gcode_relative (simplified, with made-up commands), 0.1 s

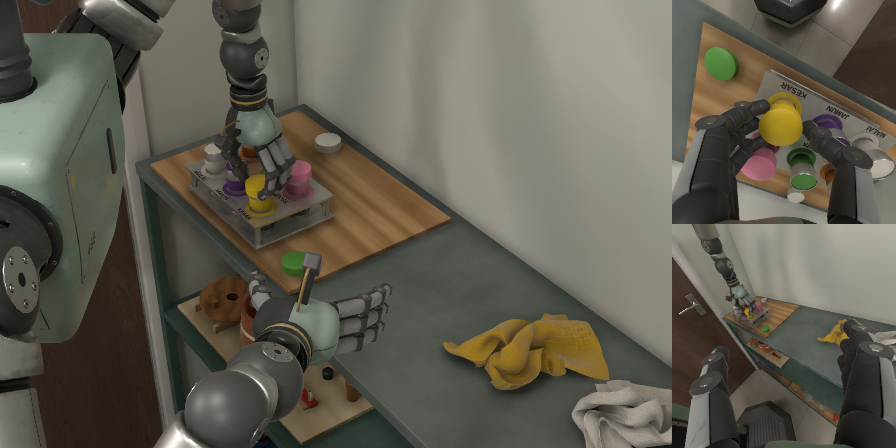R 386 -44 318, 15 94 -30, 97 -19 -13, 126, tips 0 -75 145, 23 74 147, 0 74 147, -23 74 147. L 240 508 111, 3 -4 -100, -87 50 -5, 47, tips 0 29 144, 23 -25 146, 0 -35 147, -23 -25 145. Base. Camera 481 -1030 1122, -6 81 -58, 100 6 -2

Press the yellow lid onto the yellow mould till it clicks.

T2 G91 G1 X0.0 Y0.0 Z0.3 A0.0 B0.0 C0.0 S48.5
T2 M100 (thumb) 0.0 1.8 0.5
T2 M100 (index) 0.0 -1.9 0.0
T2 M100 (middle) 0.0 -1.9 0.0
T2 M100 (ring) 0.0 -1.9 0.0
